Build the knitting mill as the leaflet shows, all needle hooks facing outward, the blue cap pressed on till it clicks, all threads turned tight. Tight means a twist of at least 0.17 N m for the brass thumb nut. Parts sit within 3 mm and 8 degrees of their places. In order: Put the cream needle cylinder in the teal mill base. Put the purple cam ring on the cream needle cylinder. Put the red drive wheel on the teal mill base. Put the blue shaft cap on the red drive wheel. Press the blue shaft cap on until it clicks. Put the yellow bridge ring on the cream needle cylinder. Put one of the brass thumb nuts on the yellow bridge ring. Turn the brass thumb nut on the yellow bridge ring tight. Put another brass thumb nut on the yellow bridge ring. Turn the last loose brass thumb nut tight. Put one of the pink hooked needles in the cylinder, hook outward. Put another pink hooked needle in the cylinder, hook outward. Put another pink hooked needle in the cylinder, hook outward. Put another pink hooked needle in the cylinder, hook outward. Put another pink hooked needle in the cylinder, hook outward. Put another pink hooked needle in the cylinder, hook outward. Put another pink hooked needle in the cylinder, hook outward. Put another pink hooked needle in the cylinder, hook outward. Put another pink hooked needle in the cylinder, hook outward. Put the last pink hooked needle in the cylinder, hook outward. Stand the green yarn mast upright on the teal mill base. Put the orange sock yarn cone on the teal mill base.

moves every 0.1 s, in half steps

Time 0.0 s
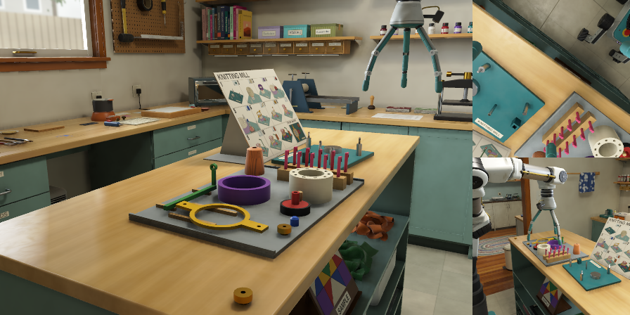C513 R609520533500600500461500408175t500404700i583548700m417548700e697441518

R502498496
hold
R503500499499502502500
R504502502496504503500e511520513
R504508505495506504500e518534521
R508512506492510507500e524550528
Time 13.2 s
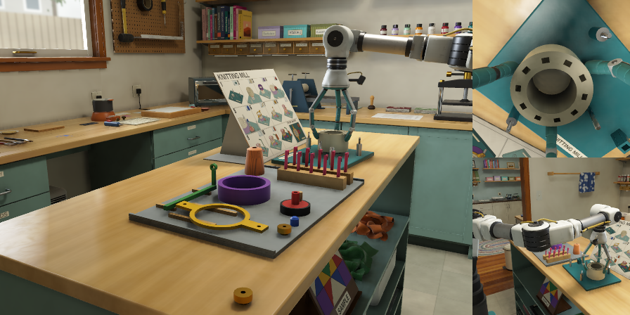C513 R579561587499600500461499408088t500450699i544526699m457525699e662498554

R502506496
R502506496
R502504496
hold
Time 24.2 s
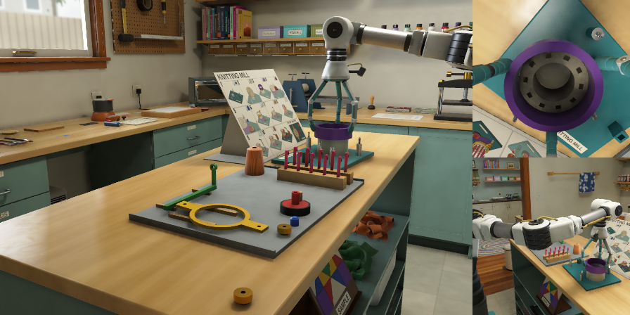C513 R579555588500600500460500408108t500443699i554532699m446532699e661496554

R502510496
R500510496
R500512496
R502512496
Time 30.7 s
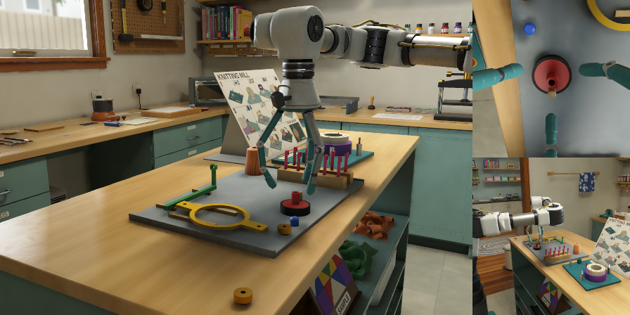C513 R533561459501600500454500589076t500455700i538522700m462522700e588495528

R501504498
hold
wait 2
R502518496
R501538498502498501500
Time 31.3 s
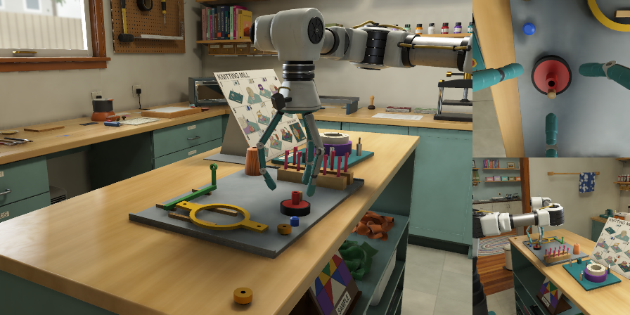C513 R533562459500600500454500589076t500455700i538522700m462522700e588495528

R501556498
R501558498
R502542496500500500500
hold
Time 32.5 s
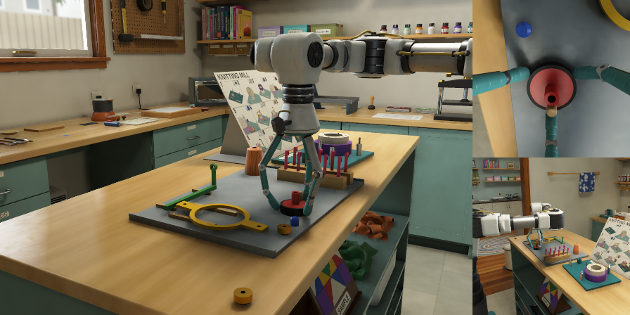C513 R533572459500600500453500588059t500464700i531518700m469518700e588500529

Rt500505500i495497500m505497500
Rt500502499i497498499m503498499
Rt500507498i490494497m510494497
Rt500513496i484490495m516490495
Rt500515497i481490495m519490495
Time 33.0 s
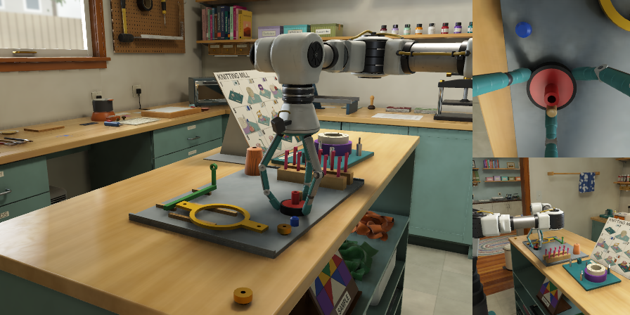C513 R533572459500600500453500588054t500467699i529517699m471517699e588500529

Rt500514497
Rm518490495
Ri482489495
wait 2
R501478498500502500500
R502456501500508500500
R504420513500526500500
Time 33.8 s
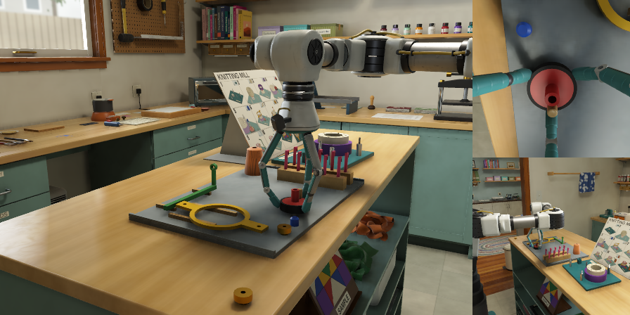C513 R533571459500600500454500589054t500467699i529517699m471517699e588499529

R511398531500548500500
R520396565500572500500e550448537
R529412596500588500500e575456555
R536442620501600498500i481490495e596472568
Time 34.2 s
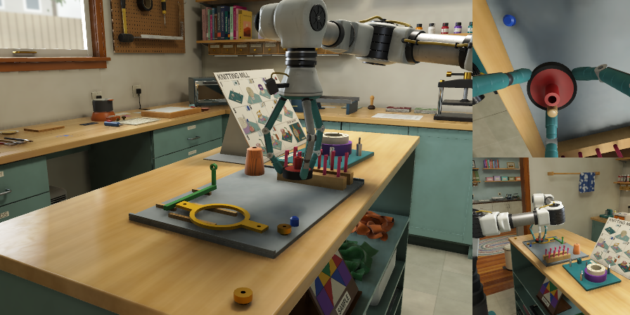C513 R536554468500600500486500599054t500467699i529517699m471517699e595491534

R540466631500606500500
R538484630501610498500
R538492626501612498500
R536496620501612498500
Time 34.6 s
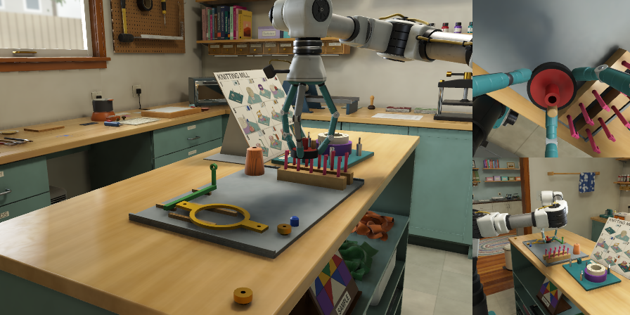C513 R542551489500600499546501589054t500468699i529517699m471517699e611490544

R536498618501612498500
R534498617500610500500e591502534
R533498614500610500500
R533496614501610498500
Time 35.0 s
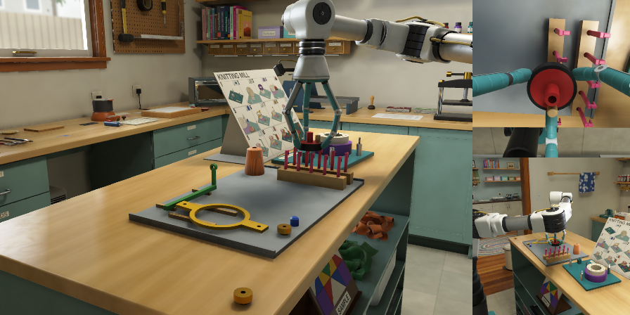C513 R548551509500600499590501545054t500468699i529517699m471517699e626491550

R535498615501612498500
R536498618501612498500
R536498620501612498500
R539496624501610498500
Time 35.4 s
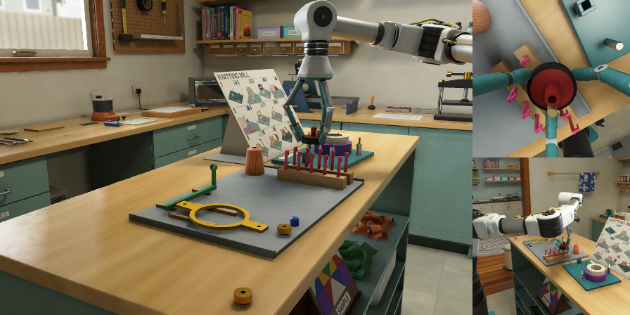C513 R553551529500600498598500483054t500468699i529517699m471517699e638493553

R538496630501610498500
R539498638501608498500
R542500641501604498500e552502504
R542504637501590498500
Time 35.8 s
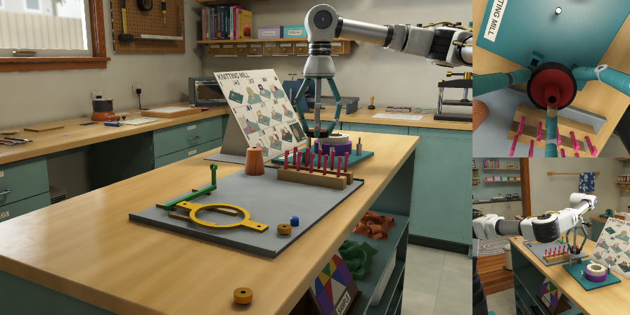C513 R560551551500600498570498429054t500468699i529517699m471517699e648494554

R538510626503576499500
R528520589503550499500t500512498i481491495m519491495
R517526554503530499500
R508520520
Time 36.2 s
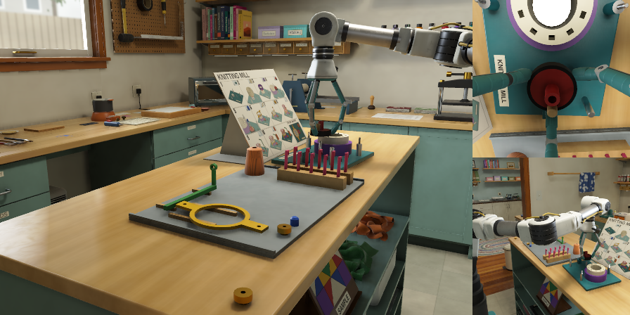C513 R565554568500600498541498409054t500468699i529517699m471517699e652495554

R502510505
hold
R502498496
hold
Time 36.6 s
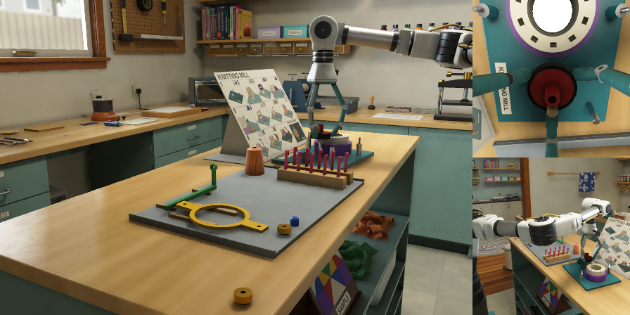C513 R565556570500600499540499408054t500468699i529517699m471517699e652495554

hold
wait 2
R502500496500502500500
R502504496
R502508496
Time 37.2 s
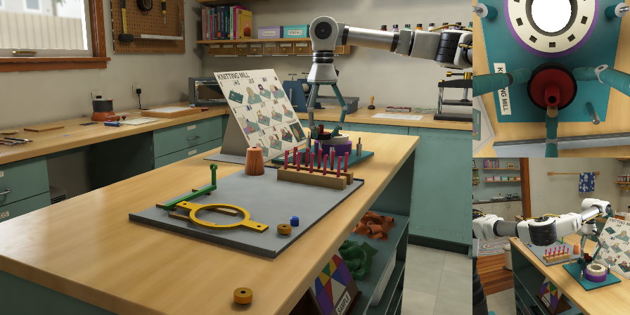C513 R565556569500600499539499408054t500468699i529517699m471517699e653495554

R502508496
R500508496
R500506496
R500508496
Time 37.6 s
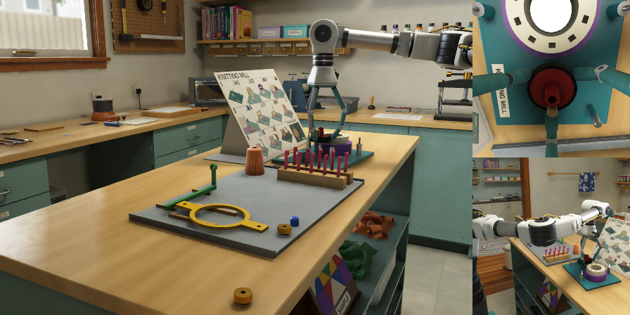C513 R565558569500600499539499408054t500468699i529517699m471517699e653496554

R502508496
R502510496
R502512496
R501512498
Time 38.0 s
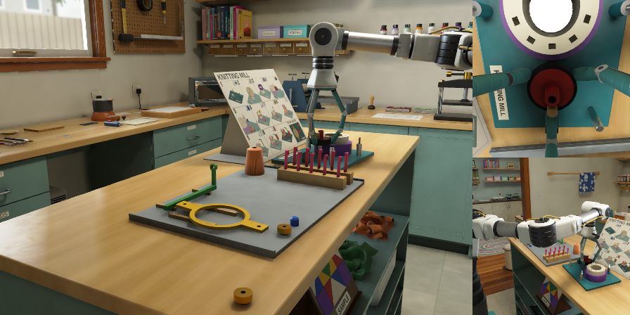C513 R565560569500600499539499408054t500468699i529517699m471517699e653497554

R501512498
R501512498
R502510496
R502510496
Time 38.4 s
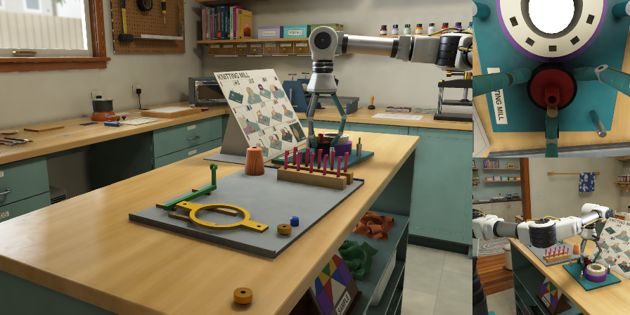C513 R565563569500600499539499408054t500468699i529517699m471517699e653497554

R502510496
R502512496
R502512496
R500512496
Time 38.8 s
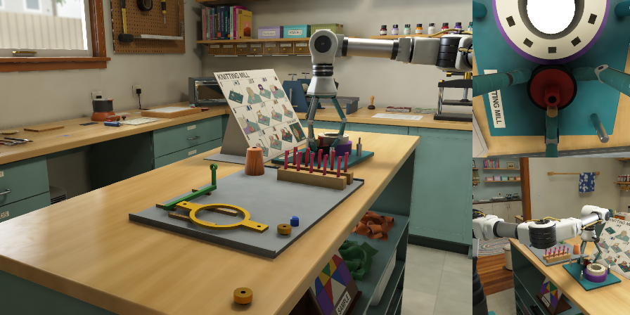C513 R565565569500600499539499408054t500468699i529517699m471517699e653498554

R499512497
R501512498
R501510498
R502510496
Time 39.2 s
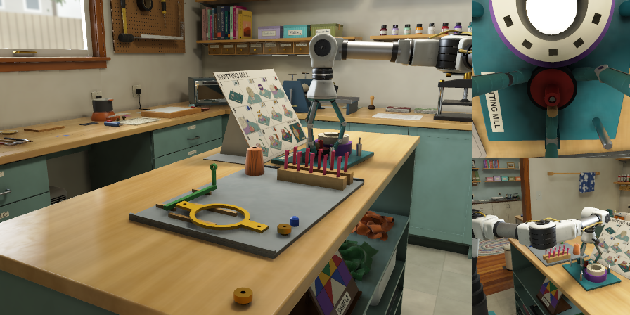C513 R565568569500600499539499408054t500468699i529517699m471517699e653499554

R502510496
R502512496
R501512498
hold
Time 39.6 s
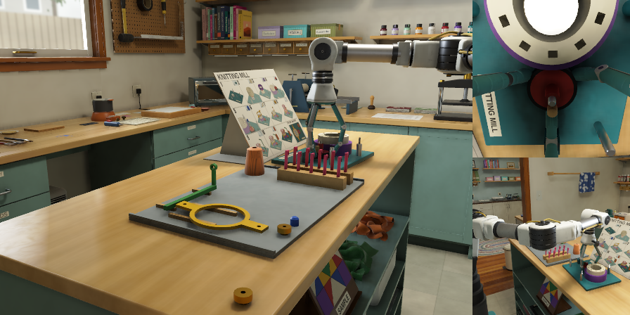C513 R565570569500600499539499408054t500468699i529517699m471517699e653499554

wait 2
Rt500509499i485493497m514493497
Rt500503499i495498499m505498499
Rt500499500i501500500m499500500
Rt500499500i501501500m499501500
Rt500498500i501501500m499501500
Rt500498500i502501500m498501500
Rt500495500i504502500m496502500
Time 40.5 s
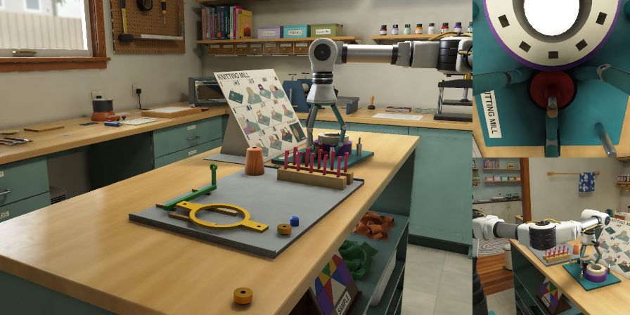C513 R565571569500600499539499408059t500465699i531519699m469519699e653500554

Rt500495500
hold
Ri501500500m499500500
R502494496
R502480496
